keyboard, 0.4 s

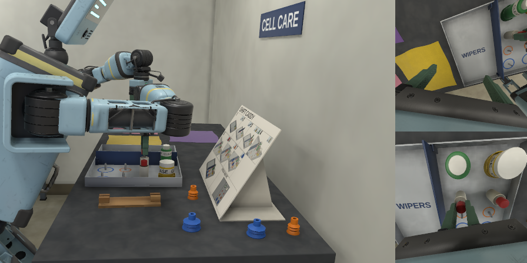R -178 378 1280, 0 100 0, 30 0 -95, 20. L -227 255 1500, 0 100 -1, -40 -1 -92, 110. Base. Camera 462, 1 22 97, 100 -5 0

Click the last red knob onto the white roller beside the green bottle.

R> f7 x20
